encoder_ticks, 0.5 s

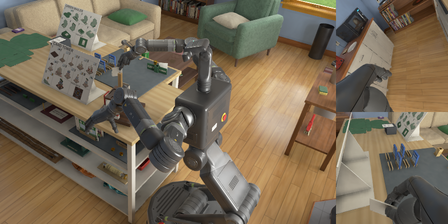R joints 110 32 -105 72 81 -54 90, 695 -159 194, 16 51 -85, 84 -52 -16, 0, tips 15 39 124, 24 53 125, 7 53 125, -10 42 56, -22 42 51. L joints 61 124 -25 135 98 -78 56, 277 429 293, 0 0 -100, -86 -51 0, 96, tips 15 12 123, 21 -106 124, 4 -106 125, -13 -107 122, -28 -104 102. Torso joints 234. Base. Camera -480 1151 1183, 41 -68 -60, -83 -56 7
3300,2416,851,2864,2972,1438,3073,0,15,39,124,24,53,125,7,53,125,-10,42,56,-22,42,51,2738,3460,1760,3582,3160,1165,2686,96,15,12,123,21,-106,124,4,-106,125,-13,-107,122,-28,-104,102,234,0,0,2048

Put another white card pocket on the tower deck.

3277,2388,954,2847,3127,1410,2787,0,16,50,121,23,47,123,6,47,123,-10,42,57,-22,42,51,2738,3460,1760,3582,3160,1165,2686,96,15,12,123,21,-106,124,4,-106,125,-13,-107,122,-28,-104,102,234,0,0,2048
